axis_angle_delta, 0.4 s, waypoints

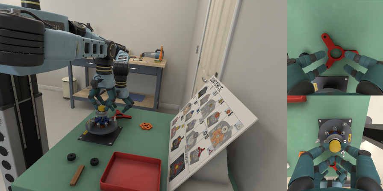R 366 -19 122, 0 0 -100, -100 -5 0, 23, tips 19 -19 130, 19 19 131, -19 7 127, -19 -7 128. L 375 134 29, 0 0 -100, 100 5 0, 39, tips 18 27 112, 19 -27 112, -19 -27 112, -19 28 112. Base. Camera 647 -584 403, -20 92 -34, 97 24 9

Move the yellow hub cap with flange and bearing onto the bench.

right position: 0.0 -2.4 2.9; rotation: -0.01 0.01 -1.00 12.4; gripper: 0.8; thumb: 0.0 0.8 -0.2; index: 0.0 -1.3 -0.5; middle: 0.0 -0.2 -0.2; ring: 0.0 0.2 -0.1
left position: 0.0 0.0 0.0; gripper: 3.8; thumb: 0.0 0.0 -0.1; index: 0.0 0.0 0.0; middle: 0.0 0.0 0.0; ring: 0.0 0.0 0.0
base: 0.0 0.0 0.0
